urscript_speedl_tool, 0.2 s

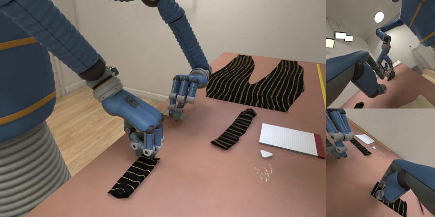R -58 479 624, 1 100 0, 93 -1 -36, 4, tips 27 54 198, 29 98 200, 11 70 119, -18 64 107. L 51 445 825, -29 67 -68, 26 74 62, 11, tips 27 -44 198, 36 -92 200, 11 -70 112, -18 -65 99. Camera 521, 0 46 89, 100 0 0

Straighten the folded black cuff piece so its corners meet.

speedl(in_tool([0.003, -0.006, 0.017, -0.08, 0.02, 0.07]), a=5) # right
rq_move(251) # right
set_thumb([-0.004, -0.002, 0.000]) # right
set_index([-0.003, -0.003, 0.002]) # right
set_middle([0.000, 0.000, 0.000]) # right
set_ring([0.000, 0.000, 0.000]) # right
speedl(in_tool([0.000, 0.000, 0.000, 0.00, 0.00, 0.00]), a=5) # left
rq_move(237) # left
set_thumb([0.000, 0.000, 0.000]) # left
set_index([0.000, 0.000, 0.000]) # left
set_middle([0.000, 0.000, 0.000]) # left
set_ring([0.000, 0.000, 0.000]) # left
